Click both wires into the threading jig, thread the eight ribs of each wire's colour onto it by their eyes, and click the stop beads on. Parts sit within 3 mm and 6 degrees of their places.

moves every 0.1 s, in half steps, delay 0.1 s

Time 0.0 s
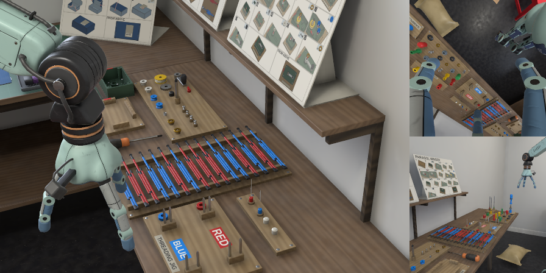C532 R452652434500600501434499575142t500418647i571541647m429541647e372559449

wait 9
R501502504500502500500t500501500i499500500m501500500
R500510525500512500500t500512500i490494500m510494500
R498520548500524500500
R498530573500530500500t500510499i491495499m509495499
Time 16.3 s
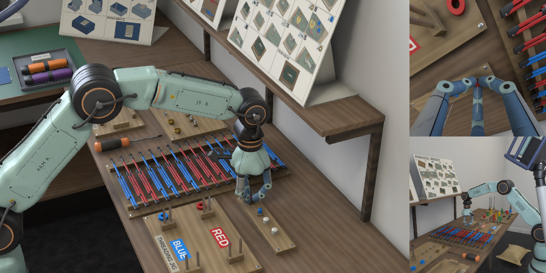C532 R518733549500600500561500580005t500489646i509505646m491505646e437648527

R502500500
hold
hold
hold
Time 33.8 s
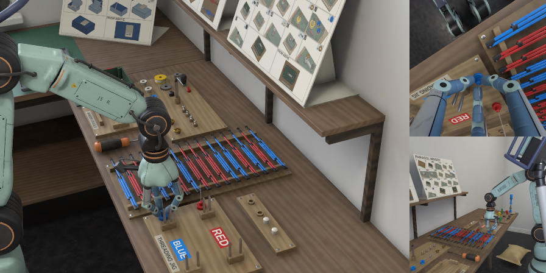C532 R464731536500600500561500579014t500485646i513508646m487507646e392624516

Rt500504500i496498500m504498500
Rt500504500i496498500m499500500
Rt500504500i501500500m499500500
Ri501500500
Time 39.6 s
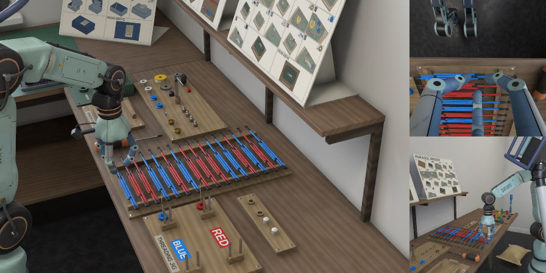C532 R431726576498600499513501599032t500476646i520512647m479512647e391623510

R481524528
R490520515500500502500
R499518506
R513512506
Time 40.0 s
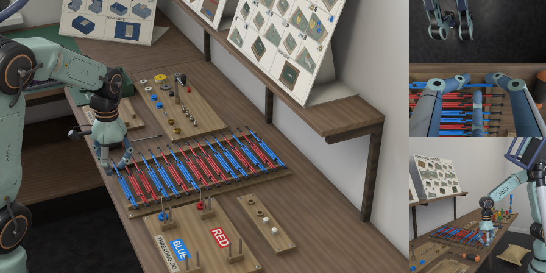C532 R427731581496600498514503599032t500476646i520512647m479512647e396624516

R525504509
R523500509
R511500505
R489498495
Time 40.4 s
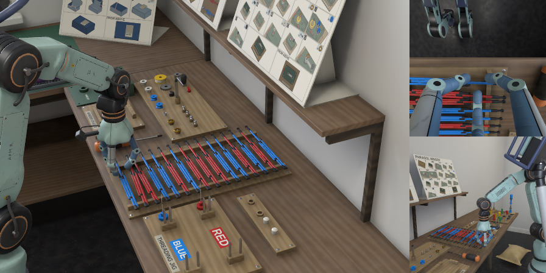C532 R431732583495600498514503599032t500476646i520512647m479512647e398625520

R469500486
R465500486
R473500491
R483500494
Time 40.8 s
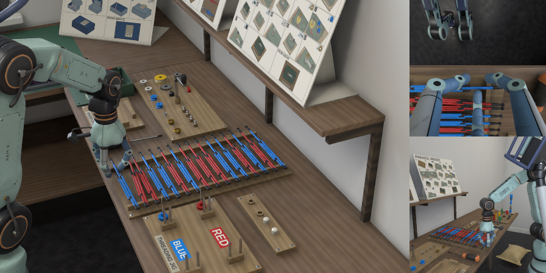C532 R426732581496600498514502599032t500476646i520512647m479512647e396624517

R493500495500498502500
R507500493500494502500
R519502488500490500500
R523506474503492494500
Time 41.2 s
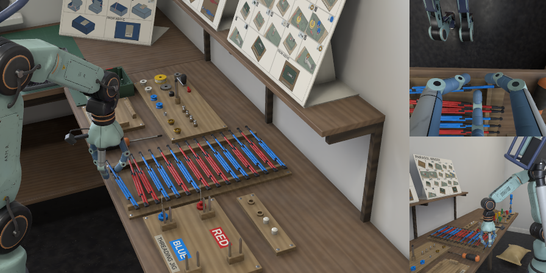C532 R426732579495600498511503599032t500476646i520512647m479512647e395624515

R525510461505496491500
R523506454503500492500
R521504456
R513502471
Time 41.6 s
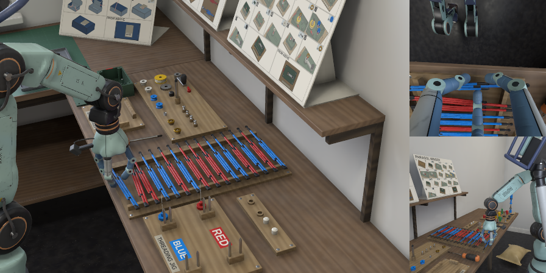C532 R431734571500600500508500600032t500476646i520512647m479512647e392623511

hold
hold
hold
R500500500t500504500i495497500m505498500
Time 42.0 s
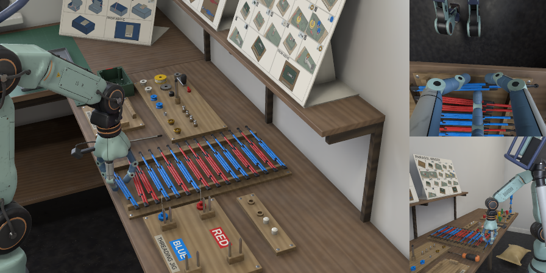C532 R432734569500600500508500600032t500476646i520512647m479512647e391623510

hold
Rt500504500i495497500m505498500
Rt500504500i495497499m501500499
Rt500505500i494497499m500500499
